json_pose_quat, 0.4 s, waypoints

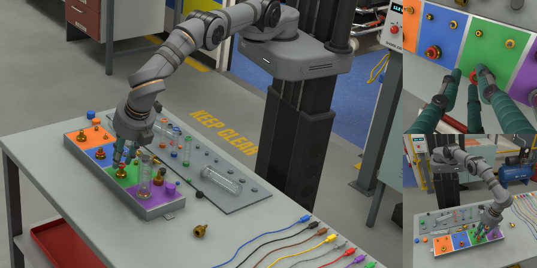R 666 197 86, 4 -37 -93, -93 33 -17, 28. Base. Camera 1232 1496 990, -46 -74 -50, -87 48 9
{"arm": {"position": [0.666, 0.197, 0.086], "rotation": [0.090, 0.554, -0.810, 0.169], "gripper": 0.028}, "base": [0.000, 0.000, 0.000]}

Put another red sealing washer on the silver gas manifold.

{"arm": {"position": [0.665, 0.198, 0.066], "rotation": [0.092, 0.555, -0.810, 0.167], "gripper": 0.025}}
